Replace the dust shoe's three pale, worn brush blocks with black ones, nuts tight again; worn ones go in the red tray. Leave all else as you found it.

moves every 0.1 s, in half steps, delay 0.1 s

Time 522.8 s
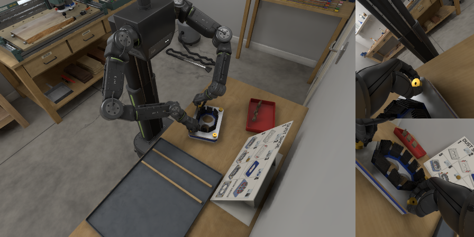C551 R508741429500600500599500484016t513525604i520552605m505555605r492535548l482535543e418671408 L522741474500600500592500460016t513475604i520448605m505446605r492465548l482465543e552660525

L498498502500502500500
Rt500510497
hold
hold
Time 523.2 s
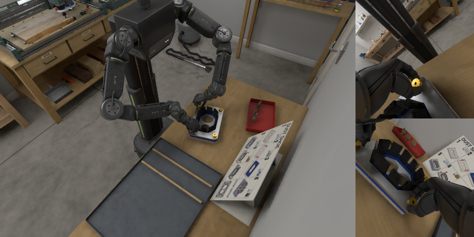C551 R508741429500600500599500483017t513524604i520553605m505555605r492536547l482535543e418671408 L522741474500600500591500460016t513475604i520448605m505445605r492465547l482465543e552660525

hold
Rt500507498i500497499m500495498 Lt499488497i500504499m500505498
R498498500500498500500t500502500i500499500m500499500 L498498502500498498500t500497499i500501499m500502499
R498492502500494500500t500499500i500501500m500501500 L498492502500494498500t500501500i500499500m500499500
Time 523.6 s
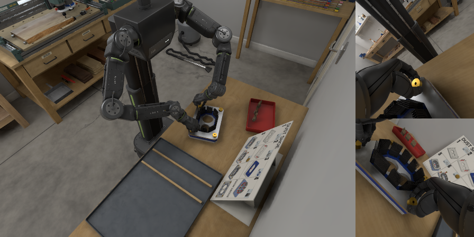C551 R508741429500600500599500483018t513524604i520553605m505555605r492536547l482535543e418671408 L522741474500600500591500460017t513476604i520447605m505445605r492465547l482465543e552660525

R498484502500486500500t500499500i500502500m500502500 L498484502500488500500t500501500i499498500m500499500
R498478502500474500500t500498500i500502500m500502500 L500478502500474500500t500501500i500498500m500498500
R498474502500458500500t500498500i500502500m500502500 L500474504500458500500t500502500i500497500m500497500
R498476502500430500500t500497500i500504500m500503500 L500476504500430500500t500504500i500495500m500496500r500500501l500500501e531486557
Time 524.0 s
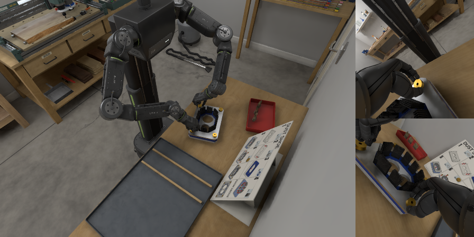C551 R507738428499600500600501495022t513522604i520556605m505558606r492536547l482535543e418668406 L522738474501600500595499470022t513478605i520445605m505443605r492465547l482465543e554659528

R498480504500406500500t500497500i500504500r500499504l500499501 L500480502498404500500t500503500r500501503l500501503e535486575
R498484498500392500500r500499503l500498504 L500486502498388500500i500497500e536484585
R500486494500388500500r500498503l501497504 L500490502498382502500r500501505l500501504e532480585
R502488492502388498500i500501500r500499504l501499504 L498492502498382502500
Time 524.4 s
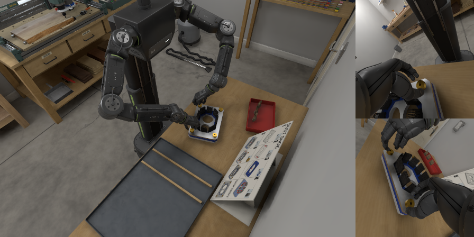C551 R507736428498600499589502545028t513519604i520559605m505560606r492534551l482533546e424657401 L522736474502600500597498522029t513481605i520440605m505440605r492466551l482466546e559656539

R504490498504390498500l500500503 L498496502498386502500r500500504l500500502
R504494502506392498500r500501503 L496498504498390502500r500500502l500500501e517468540
R502498506506394498500r500500502 L492502504498394504500r500500502l500500501e505510556
R502504504504392498500l500500501 L490504502496394504500e484572584
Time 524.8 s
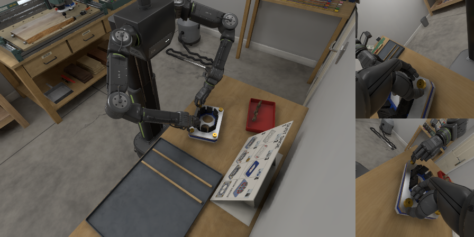C551 R507736428499600499550501586028t513519604i520560605m505560606r492534555l482533549e433658401 L522736474502600502568497573029t513481605i520440605m505440605r492466555l481467548e562652547

R500508506502394498500e590514518 L492508500496392502500l501500501e462614599
R500514506502416500500e578510519 L502514500494412500500l501501501
R500520504500448500500e558510517 L508520502l501500501
R498522502e534508511 L506522502496472498500l500500501
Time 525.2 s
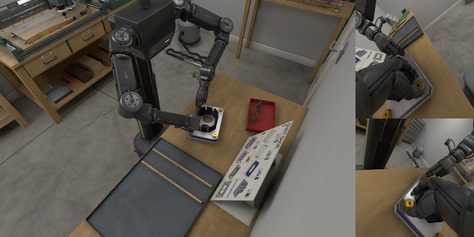C551 R507738428500600500505500600029t513519604i520560605m505560606r492533555l482533550e444660404 L521738474500600500527500596029t513481605i520440605m505440605r492466555l482467550e557667560

R498520500t500501500i500498500m500498500e518510510 L502520500t500498500i500501500m500502500
R498514500t500505500i500495500m500494500 L498514500t500495500i500504500m500505500
Ri500495500 Lt500495500i500504500m500505500
Rt500504500i500495500m500494500 L498504500t500495500i500505500m500505500
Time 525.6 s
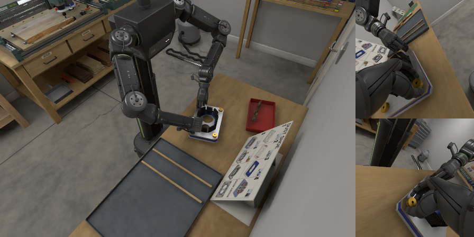C551 R507741428500600500501500600021t513522604i520556605m505556606r492533555l482533550e446661405 L521741474500600500523500597022t513477605i520443605m505443605r492466555l482467550e555669560

Rt500499500i500495500m500499500 Lt500496500i500505500m500500499
R498500502500510500500i500495500 L498500502500510500500t500499500i500501500m500501500
R498500502500526500500t500502500i500499500m500498499 L498500502500524500500t500494498i500501499m500503499r500500499l500500499
R500500502500548500500t500508498i499498499m500495498 L498500502500550500500t501490497i499503499m500506499r500500497l500500498
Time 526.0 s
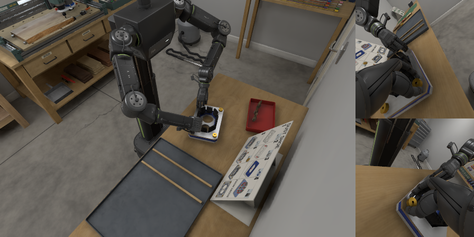C551 R507741428500600500506500600020t513521605i520553606m505555606r492533555l482533550e445661405 L521741474500600500527500596020t513476605i520445605m505444605r492466555l482467550e556668559

R500498502500568500500t501512497i499497498m500494498r500500498l501500498 L498500502500570500500t501492498l501500498
R500498502500582500500t501513496i499495498m500493497e442488485 L502500502502584498500m500506498l501500498e530414413
R498498502500590500500t501512497m500493498r500500497 L506498500502590498500t501491498m500506498r500500498l501500498
R498498502500594498500l500500498 L506498500500594498500t500490497i500502499r500500498
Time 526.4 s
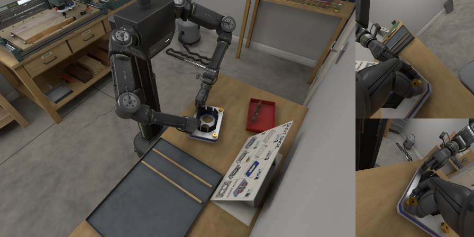C551 R507741428499600499543501590017t513524604i520553605m506554605r492533553l482533548e436660403 L521741474501600501562499578017t514475604i519446605m505445605r492466552l483467547e560657549

R498498502500600498500r500500498 L502496500498600502500t499490497i500504499m500507498r500500498l500500498
R500500502500604500500m499492497r500500498l500500498 L500498500498606504500t497491497i500506498m499508497r500500498l500500498
R500500504502606500500e450506501 L500498500500610504500r500500498
R502500506502606500500t504509498i499494498r500500498l501501498 L500498500500612504500i499505499r500500498l500500498
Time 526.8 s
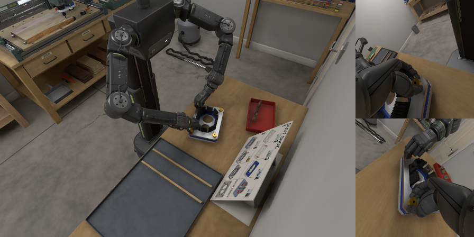C551 R507741428499600499583501556016t511525604i520553605m507556607r492533551l482533546e428657401 L522741475502600500594498535016t515474604i520446605m505444605r492466550l482467545e558660542

R502500504502608500500 L500498500502614502500e470504415
R502500502498612500500r500501498l500501498 L500496502502614502500
R502500500496598498500 L498496502502596500500t497490498r500499499l500499499e468492417
R502498500496574496500t504510497i499496499m499490495 L498496502502572500500
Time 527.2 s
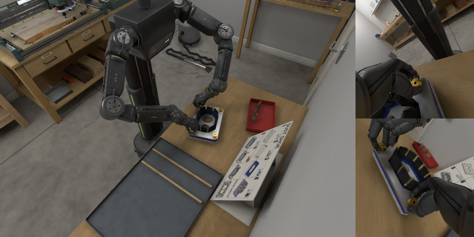C551 R508741429498600501600502504016t512525604i520552605m505555606r492534548l482534543e420666405 L522741474500600500597500478016t515474604i520446605m504445605r492466548l482467544e554660529

R500498500498546496500 L498498502500544500500
R498498500498524498500m499490496r499501499l500501499 Lt496490497i500503499m501507498r499499499l500499500
hold
L498498502
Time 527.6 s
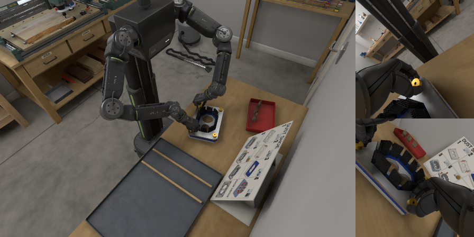C551 R508741429500600500599500484016t514525604i520552605m504554605r492535548l482535543e418670408 L522741474500600499592500460017t513475605i520447605m506445606r491465547l482465543e552660525

hold
Lt497493498i500501500m499506498r500499500
Rt500510498m501492497r500501499 Lt498493498
hold
Lt498491497i499502499m500506497
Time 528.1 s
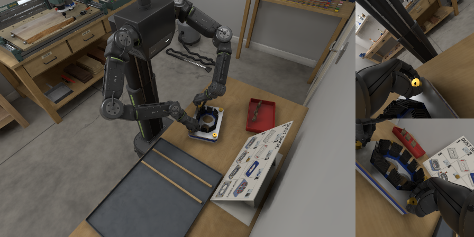C551 R508741429500600500599500483016t514525604i520552605m506554606r491536547l482535542e418670408 L522741474500600500591500460017t513475604i520447605m505445605r491464547l482465543e552660525

Lt498490497i499503499m500507497
Rt499510497 Lt498489496
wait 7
Rt498510497
hold
hold
hold
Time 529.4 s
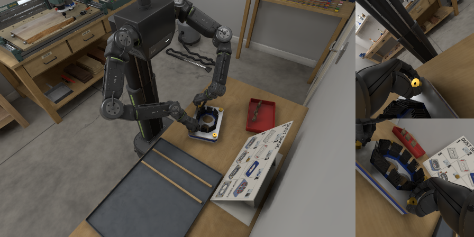C551 R508741429500600500599500483016t514525604i520552605m506555606r491536547l482535542e418670408 L522741474500600500591500460017t513475604i520447605m505445605r491464547l482465543e552660525

Lt499492498i500502500
Lt498493499i500501500m500506498
hold
hold
Lt499493498
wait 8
Rt497510497i500496499m499491496
hold
hold
hold
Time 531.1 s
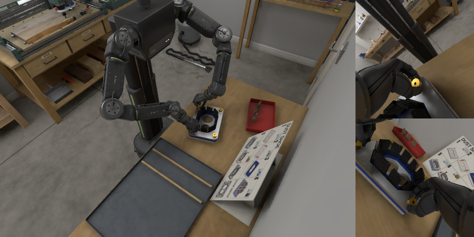C551 R508741429500600500599500483016t513525604i521552605m505555606r491536547l482535542e418670408 L522741474500600500591500460017t513475604i520447605m505445606r491464547l482465543e552660525

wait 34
Lt500493498i499502499
hold
hold
hold
hold
hold
hold
hold
hold
hold
hold
hold
hold
hold
hold
hold
Rt498509497i499496499 Li500501500
Rt499504499i499498500m500496499 Lt500497499m500503499
R498498502500502500500t500500501i500501500m500501500 L498496502500498500500t500501500i500500499m500499500
R498492502500506500500t500499500 L498492502500494500500i500499500
R498486502500514500500t500499500i500502500m500501500 L498484502500488500500t500501500i500498500m500498500
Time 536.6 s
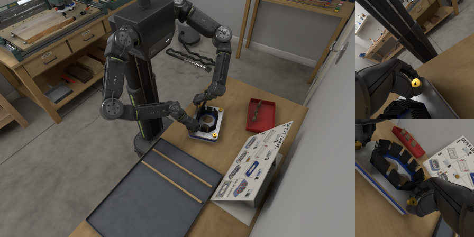C551 R507741429500600500598500482019t513523605i521554605m505556606r491536547l482535542e418671408 L522741474500600500592500460020t513477604i520446605m505444606r491464547l482465543e552660525

R500478502500526500500t500498500i500502500m500502500 L500478502500474500500t500502500i500497500m500498500
R500474502500532500500t500497500i500503500m500503500 L500474502500456500500t500503500i500496500m500496500e523484534
R498484502500512500500t500496500i500505500m500504499r500500501l500500502 L500478502500422500500t500504500r500500501l500500501e533482561
R496496502498484500500m500502499r500498505l500499503 L498484502500388500500r500502503e538484583
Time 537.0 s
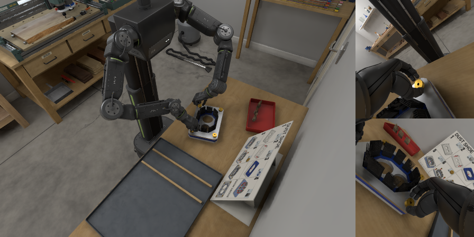C551 R507738428500600500595500470025t513520605i521558605m505559606r491536547l482535543e418672409 L522738474501600500598499480026t513480604i520442605m505440606r491464547l482465543e555657530

R498502500498474500500r500499504l501498505 L498498502500362500500i500498501l501502503e538486595
R498504500r500499506l500499503 L498508502498358502500r500502503l500501503
R498510502l500498503 L498518502498392504500i500499500r500500505
R498518502i499500500r500499504l500499502 L496522502496434504500r500500504l501501503
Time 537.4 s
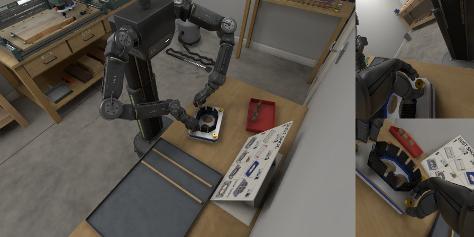C551 R507738428500600500598500481029t513519605i521560605m505560605r492534554l482533547e417670407 L522738474502600501588498547029t513482604i520440606m505439606r492466552l481466547e560655543

R498520502m501500500r500500502l501499502 L496522502
R498518500t500503500i500497500m501497500l500500502 L498518502t500497500i500503500m500504500r500500502l501501503
R500510500t500505500i500495500m500495500 Lt500495500i500504500m500506499
Rt500505500i500495500m500495500 L498504502i500504500m500506499
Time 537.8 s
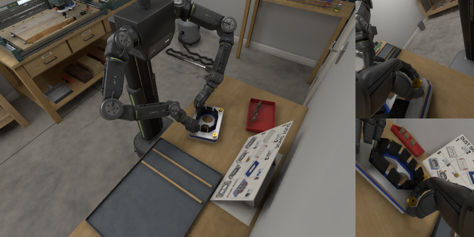C551 R507741428500600500598500481024t513521605i520557606m505558605r492534556l482532550e418671408 L522741474500600500582500558024t513479604i520443605m505443606r492466555l482468550e560657544

Rt500505500i500494500m500495500 L498502502t499496500i500505500m500506500
R500500502500502500500t499504500i500499500m500501500 L498500502500504500500t499496500i501500500m500500499
R498500502500514500500t500504499i500497499m500497499 L498500502500514500500t500499500i500501500m500501500
R498500502500528500500t501513496i499493498m499492497r500500498l501501498 L498500502500528500500t501490497i499505499m500505498r500500499l500499499e494508486
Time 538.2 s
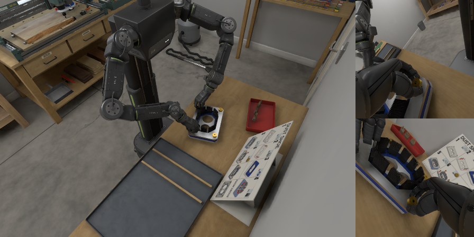C551 R507741428500600500598500480019t513524605i520555606m505556605r492534556l482533550e418672408 L522742474500600500583500556020t513477605i520444605m505444605r492466556l482468550e560657544

R500500502500542500500t502522491i498488496m499488495 L498500502500542500500t502482493i498510497m499511496r500500497l500500498
R500500502500552500500t503523490i498487495m499487494r500500497 L498500502500552500500t502476491i498512496m499513495
R498500502500560500500t503524490i498487495m500486494l500500498 L498500502500558500500t501485495i499507498m500509497l501500498
R498498502500562500500i498488496m500487495r500500498 L498500502500560500500t500485495r500500498l501500498
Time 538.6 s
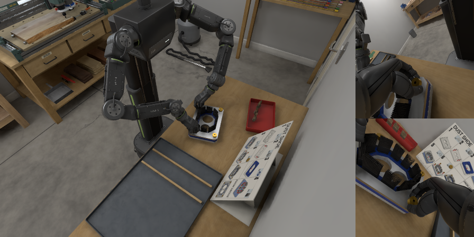C551 R507742428500600500590501457016t513526604i520553605m505555605r492534553l482534548e418676412 L522742474500600500594500535016t514475604i519446605m504446605r492466553l482467548e558659541

R498498502498564500500r500500498l500500498 L498500502500560500500t499485495r500500498
R498498502498562500500r500500498l501501498 L498500502500560500500t499484494m500509496r500500498l500500498e483504452
R498498502498554500500 L498500502500560500500t499481493i499509497m500510496r500500498l500500498
R498498500498544500500r500500498l500500498 L498500502500560500500t499479492i499510497m500511495r500500498
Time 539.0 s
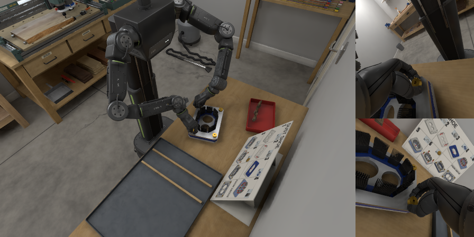C551 R507742428500600500571500430016t512526604i521553605m505555605r492534550l483534545e421683417 L522742474500600500600500503016t514475604i520447605m505446605r492466551l482467546e556660534

R498498500500528500500 L498498502500552498500t500478491r500500498l500499498
R498498500500516500500 L498498502500542498500r500499498
Rt504524491r500501498l500501499 L498498500500528498500t499481493i499507497m499510496
Lt499484495i499506498m499509497r500499499l500499499
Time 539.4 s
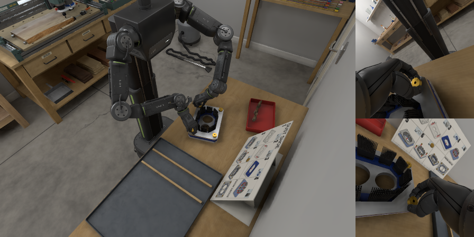C551 R508742428500600500562500422016t512526604i521553605m505555605r492534549l482534544e423685419 L522742474500600499598500479016t514475604i520447605m505446605r492466548l482466544e554661529

Lt498485495i499505498m500508497r500499499
Lt498484494i499506498
Lt498485495l500499500
Lr499499499
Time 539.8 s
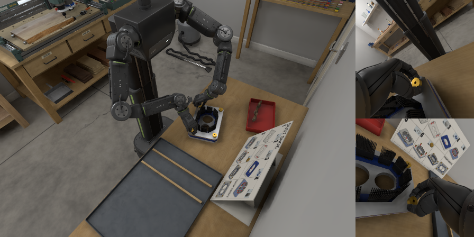C551 R508742428500600500562500421016t513526604i521553605m505555605r492535548l482535543e423685419 L522742474500600499597499476017t514475604i520447605m505446605r492465548l482465543e553661528

Rt504524490i497488496r500501499
L498500502
L498500504
hold
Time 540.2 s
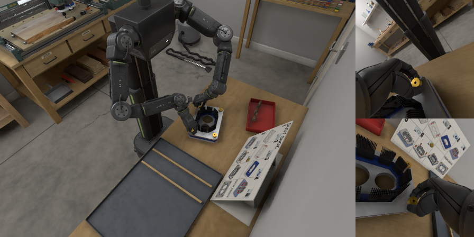C551 R508742428500600500562500422016t513526604i520553605m505555605r492536547l482535543e423685419 L522742474500600499597499476017t514475604i520447605m505446605r491464547l482465543e553661528

L498500504
hold
hold
Rt501513496i499493498m500493497 Lt499492498i500503500m500504499
R496498502500498500500t499500500i500499500m500499500 L498500504502498500500t501500500i500499500m500501500
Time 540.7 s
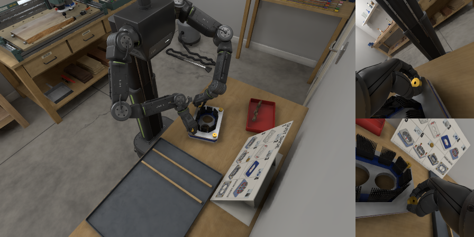C551 R508742428500600500562500422016t513525604i520554605m505555605r492536547l482535543e423685419 L522742474500600499597499476017t513476604i520447605m505446605r491464547l482465543e553661529

R496492502500494500500t500499500i500501500m500501500 L498494504502494500500t500501500m500499500
R498486502500488500500t500499500i500502500m500502500 L498488502500488500500t500501500i500498500m500498500
R498478502500474500500t500499500i499502500m500502500 L500480502500474500500t500501500i500497500m500497500
R498474502500460500500t500498500i499502500m500502500 L498474502500458500500t500502500i500497500m500497500e521482534
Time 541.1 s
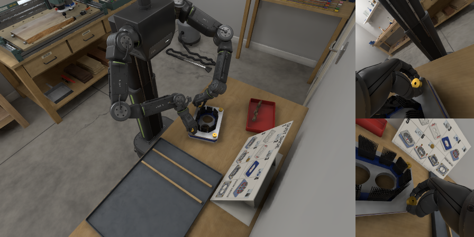C551 R507740428500600500566500425021t513523605i520557606m505557605r492536547l482535543e422684418 L521741474501600500598499482022t513478604i520445605m505443605r491464547l482465543e554660530

R498476502500440500500t500495500i500504500m500503500r500500502l500500501 L500476502500432500500t500503500e527480551
R498484500500424500500r500499503l501498503 L500482500498408500500i500498500m500498500r500500501l500500501e531478567
R498492500500412500500r500498506l500498504 L500494502498390500500i500498500r500501503l500502502e529480573
R498502500500410498500t500499500l500499502 L498502502498388502500i500498501m500499500l501502505
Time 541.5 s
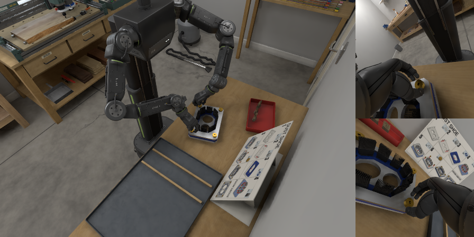C551 R507738428499600500588501453029t513518605i520560606m505560605r492534550l482533546e418677412 L522738474502600500597498523027t513481604i520442605m505441605r491465548l481465544e559657539

R498512500500432498500r500500503l500500501 L498512502498414502500r500501505l500501503
R498520500r500500503l500500501 L498518502i500499500
R498522500r500500502 L498520502r500500503l500500501
R498518502502494500500t500503500i500496500m500497500r500500502l500500503 L498518502498492502500t499497500i500504500m500503500r500501503l501501503
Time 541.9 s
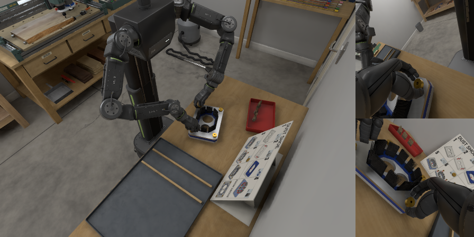C551 R507740428500600499598500480030t513518605i520560606m505560605r492534555l482533547e417672409 L522740474501600500582499557028t513481604i520440605m505440605r491466553l481466547e560656544

R500512502t500505500i500494500m500495500 L498512500t499495500m500505500
Rt499505500i500494500m500495500 Li500504500m500505500
Rt499505500i500498500m500495500 Lt500496500i500505500m500505500
R498500502500502500500t500504500m500499500 L498502502500502500500t500496500i500505500m499500500
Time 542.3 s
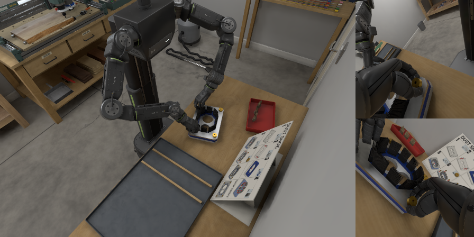C551 R507741428500600500598500481020t513523605i520556606m505556606r492534556l482533550e417673409 L521742474500600500582500558020t512477605i520445605m506444606r491467555l482467550e560657544

R498500502500514500500t500503499i499495499m500497499 L498502502500514500500t501497499i499502499m500503499
R498500502500528500500t501512496i499490497m500493497r500500498l501500499 L498502502500528500500t501487496i499505498m500507497r500499498l500500499
R500500502500542500500t502521492i498486496m500488495l501500498 L498502502500542500500t502478492i498510496m500511495r500500497l501500498
R498500502498554500500t503523491i498485495m499487494r500500497e508532522 L498502502500552500500t502476491i498511496m499512495e487512470
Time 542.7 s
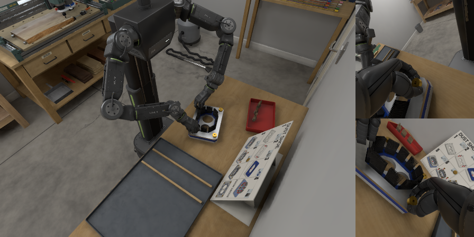C551 R507742428500600500596501471017t512525604i521554605m505555605r492534554l482533549e417675411 L522742474500600500587500549017t513475604i520446605m506445605r491466554l482467549e559658543

R498498502498560500500t504523491m499487495l500500498 L498500502500558500500i498512496m499512495r500500498l501499498
R498498500498562500500r500500498l500500498 L498500502500562500500r500500498l501500498
R498498500500564500500r500500498 L498500502500562500500t500477491r500500498l500500498
R498498500500562500500t507523491r500500498l500500498 L498500502500562500500r500500498l500500498
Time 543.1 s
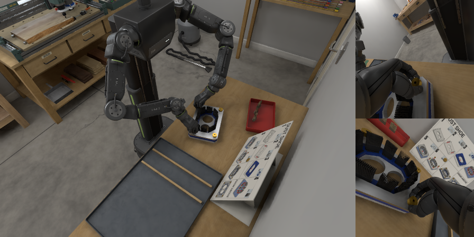C551 R507742428500600500582501442015t510526604i522553605m504554605r492534552l482533547e419680415 L522742474500600500598500520016t514475604i519447605m505446605r491466551l483467546e557660538

R498498500498556500500 L498500502500562500500
R498498500498544500500i496486495m500489495r499500498l500501498 L496500502500560498500t499478491r500499498l500499498e481502448
R498498500498530500500 L496500502500554498500
Rt508523490r500501498l500501498 L498500502500544500500
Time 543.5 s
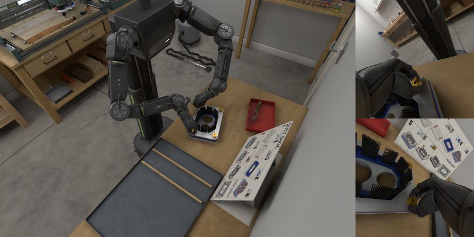C551 R507742428500600500564500423015t509526604i521553605m505553605r491534549l482534544e422685419 L522742474500600500599500489016t514475604i519447605m505446605r492466549l482466544e554660531

L498500502500530500500t498477491m500511496r500499498l500499499
Rt509524491l500501499
hold
Rt510524491r499501499
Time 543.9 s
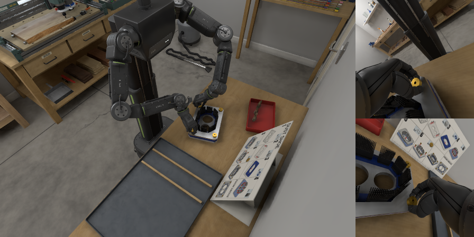C551 R507742428500600500562500421015t510525604i520553605m505553605r492535548l482535543e422686420 L522742474500600500597500477016t514475604i519447605m505446605r492465547l482465543e553661528

hold
hold
Rt505513496i498493498m500495498 Lt498488497i500505499m500506498
R498498502500498500500t499500500i500499500m500500501r501500500 L498500502500498500500t500499500i500501500m500501500
R498492502500494500500t500499500i500501500m500501500 L498494502500494500500t500501500i500499500m500499500
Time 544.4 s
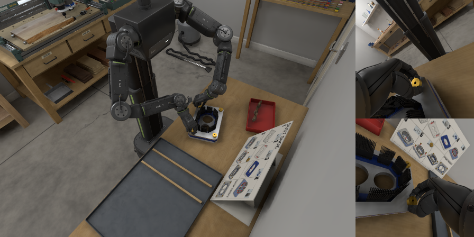C551 R507742428500600500562500421017t510524604i520554606m505553605r491535547l482535543e422686420 L521742474500600500597500476017t514476604i520447605m505446605r492465547l482465543e553661528

R498486502500486500500t500499500i500501500m500502500 L498488502500488500500t500501500i500498500m500498500
R500478502500474500500t500498499i500502499m500502499 L498480502500474500500t500501500i500498500m500498500
R500474502500460500500t500498500i500502500m500503500 L498474502500458500500t500502500i500497500m500497500
R498476504500440500500t501494500i500505500m500505500r500499503l500498502e477450460 L500476504500432500500t499504500i500496500m500496500r500501503l500500501e527480553
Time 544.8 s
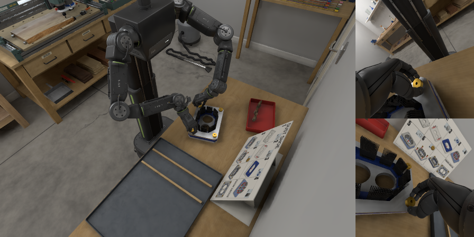C551 R507739428499600500570500429022t510522604i521557605m505556605r492535547l482535543e420683417 L521740474500600500599500487023t514479605i520444605m505443605r492465547l482465543e555659531

R498482502500424500500t502496500i499504500l500499502e475440454 L502482504500408500500l501502504e531478569
R498492502500412500500t502498500r500498504l500499505e477434452 L502494506500390500500t499502500i500497500r500502504l500501503e531478575
R498502502502410500500r499499505 L500504504498388502500r500500505
R498514500502432498500l500500502 L498512504498414502500r500500504l500500501
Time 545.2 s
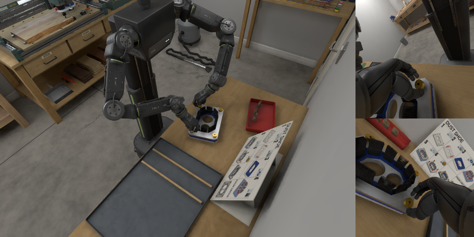C551 R507738428499600499593501464029t512518604i520561605m505560605r492533552l482534547e417675411 L522738474502600501593498538029t513482605i520440605m505440605r492467552l482466546e560656542

R498520500502460498500r500501503l500500501 L498518502m501500500l500500501
R498522500t501500500r500500501l500500501 L498520502r500500502l500500501
R498518500t501502500i500497500m500498500r500500501l501499502 L498518502t500497500i500502500m500503500l501501503
R500512502t501504500i500495500m500496500 L498512500t500495500i500504500m500505500
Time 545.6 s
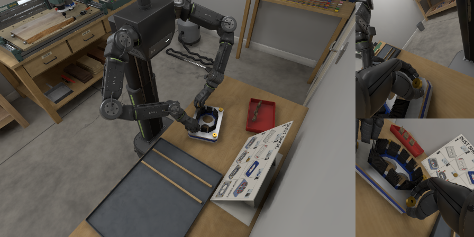C551 R507741428500600500598500481028t512519604i520560605m505560605r492533555l482533549e417672409 L522741474500600500582500557028t513481605i520440605m505441605r492466555l482467548e560657545

Ri500495500m501496500 L498506500498498500500t500495500i500504500m500505500
Rt500503500i500495500m501496500 L498502502t500495500i500504500m500501500
R500500502500502500500t500503500i500497500m500496500 L498502504500502500500t499495500i500504500m500499500
R500498502500514500500i500500499m499500500 L498502504500514500500i500504500
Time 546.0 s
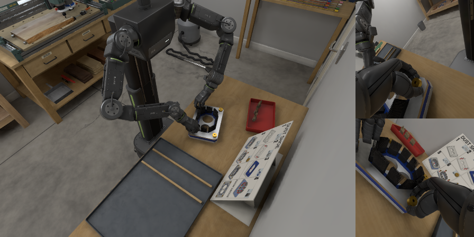C551 R507742428500600500598500481020t513522604i520555606m506555605r492533556l482533550e417673409 L522742474500600500582500558021t513477605i520445605m505443606r492466556l482468550e560657545

R498500502500528500500t500503499i500497499m500498499 L498502502500528500500t500494500i500499500
R498500502500542500500t501513497i499492498m500494498r500500498l500500499 L498502502500542500500t500497500i500501500m500501500e490514478
R500500502500554500500t503521493i498487497m500489496l500500498 L498502500500552500500t500489496i499506498m500505498r500500499
R500498500498560500500t503522492i498487496m499488495r500500497 L498504500500558500500t501480493i499511497m499510497r500500497l500500498
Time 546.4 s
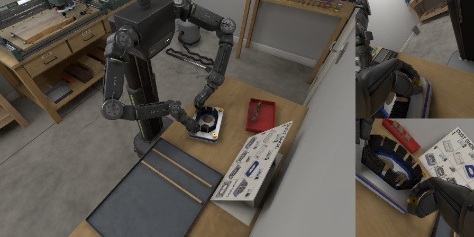C551 R507742428500600500593501464017t512524604i520554605m505555605r492533554l482533549e417676412 L522742475501600500590499543018t514474605i520445605m505443605r492466556l482468550e559658543

R498498500498562500500t504523492i498487496m499487495l501500498 L498502500500562500500t501475489i498514495m499513495
R498498500498564500500t504520493i498489496m499488495r500500498l501501498 L498502502500562500500i498513496l501500498
R498498498498562500500t506522492m500487495r500500498 L498502502500562500500t499476490r500500498l501499498e483506452
R496500500498556500500t508523491i498489496m500486494r500500498l500500498 L498502500500562500500t498477490r500500498
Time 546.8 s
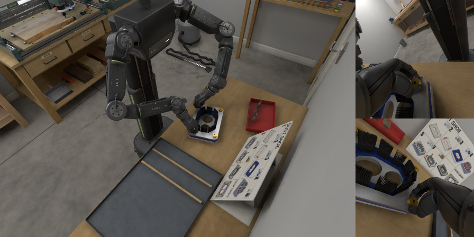C551 R508742428500600500576500436016t509525604i520552605m505555605r492533552l483534546e419683417 L522742474500600500599500512015t516473604i520446605m504445605r492466553l483467547e556660537

R496500500498544500500m499486494r500500498l500500498 L498502500500560500500r500500498l500500498
R496498500500530500500r500500498 L498502500500554500500
Re512504504 L498502502500544500500t496477490m501510496r500500498l500500498
Rt510523491i497489496r500501498l500501499 L496502502500530498500
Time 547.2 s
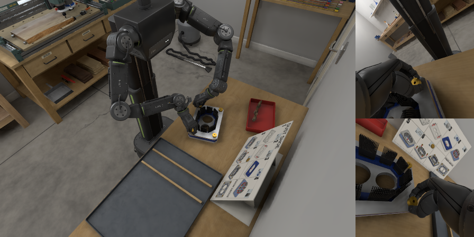C551 R507742428500600500563500422015t509525604i521552605m505554605r492533549l482534545e421687420 L522742474500600500599500484014t518473604i520447605m504446605r492466550l482467545e554661530

L496502502500518498500t494477490r500500498
hold
R498498500
Rt510523491i497488496r500501499l500501499 Lt493477490r500499499l500499499
